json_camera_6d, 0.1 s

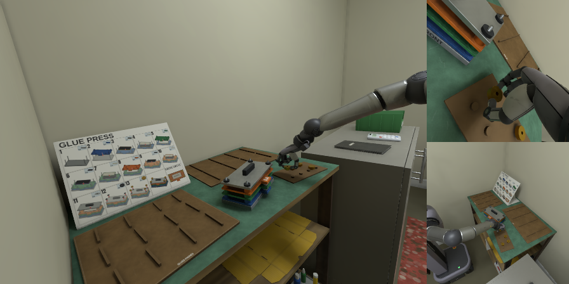R 312 112 804, 10 97 23, -71 -9 70, 13, tips 14 21 91, 15 56 92, 5 37 58, -8 34 52. Base. Camera 366, -10 -97 -24
{"arm": {"position": [0.312, 0.112, 0.804], "rotation": [-0.699, 0.236, -0.675, -0.708, -0.091, 0.700], "gripper": 0.013, "thumb": [0.014, 0.021, 0.091], "index": [0.015, 0.056, 0.092], "middle": [0.005, 0.037, 0.058], "ring": [-0.008, 0.034, 0.052]}, "base": [0.000, 0.000, 0.000]}

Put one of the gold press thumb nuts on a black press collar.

{"arm": {"position": [0.273, 0.075, 0.774], "rotation": [-0.614, 0.244, -0.750, -0.782, -0.063, 0.620], "gripper": 0.000, "thumb": [0.014, 0.025, 0.089], "index": [0.015, 0.051, 0.090], "middle": [0.005, 0.037, 0.056], "ring": [-0.008, 0.034, 0.050]}, "base": [0.000, 0.000, 0.000]}
